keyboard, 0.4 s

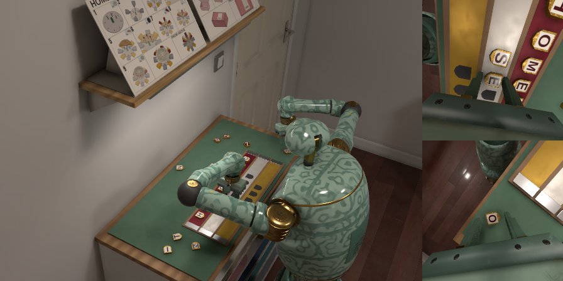R 413 1358 1752, 10 96 -26, -93 0 -36, 51. L 124 1379 1398, 0 100 0, -86 0 50, 43. Base. Camera 1407, 2 61 80, 100 -3 0

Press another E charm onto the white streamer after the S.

L> r12
